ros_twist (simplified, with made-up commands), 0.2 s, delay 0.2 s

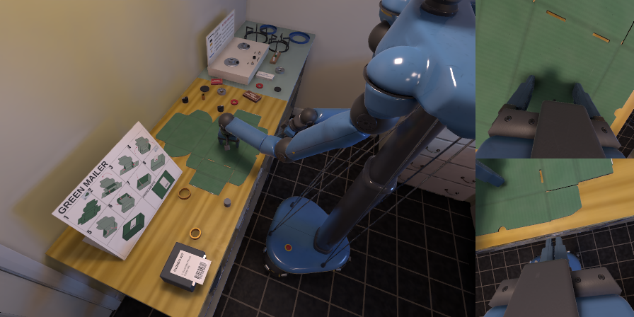R 358 -117 47, 51 0 -86, 0 -100 0, 7. L 581 12 19, 6 -27 -96, -98 -21 0, 78. Base. Camera 208 802 1003, 23 -57 -79, -91 -41 3

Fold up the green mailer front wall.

right_twist: {linear: {x: -0.046, y: 0.082, z: -0.063}, angular: {x: -0.01, y: -0.07, z: 0.00}}
right_gripper: {position: 0.000}
left_twist: {linear: {x: -0.075, y: -0.028, z: 0.000}, angular: {x: 0.00, y: 0.00, z: 0.00}}
left_gripper: {position: 0.080}
cmd_vel: {linear: {x: 0.000, y: 0.000}, angular: {z: 0.00}}
